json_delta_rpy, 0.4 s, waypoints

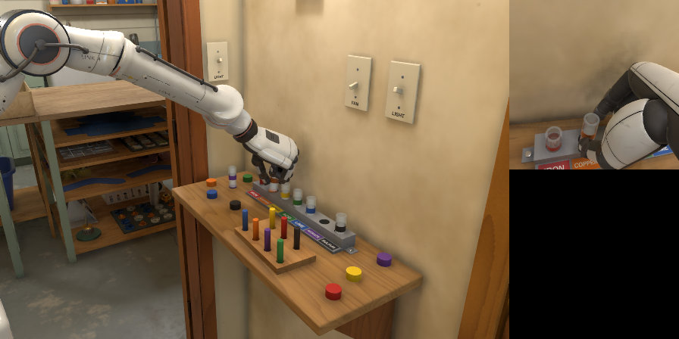R 876 26 70, 22 30 -93, 80 -60 0, 9, tips 22 45 176, 22 86 178, 10 64 89, -14 61 79, -31 59 72. Camera 161 -786 528, 58 73 -37, 78 -62 -1

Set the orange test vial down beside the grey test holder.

{"arm": {"position": {"x": -0.5, "y": 0.6, "z": 3.0}, "rotation": {"roll": -0.1, "pitch": 0.0, "yaw": 0.0}, "grip": 0.11, "thumb": {"thumb_x": 0.0, "thumb_y": -6.3, "thumb_z": 0.0}, "index": {"index_x": -0.4, "index_y": 6.5, "index_z": -0.5}, "middle": {"middle_x": 0.0, "middle_y": -1.0, "middle_z": 1.9}, "ring": {"ring_x": -0.1, "ring_y": -0.8, "ring_z": 1.2}, "little": {"little_x": 0.8, "little_y": -1.0, "little_z": 1.5}}}
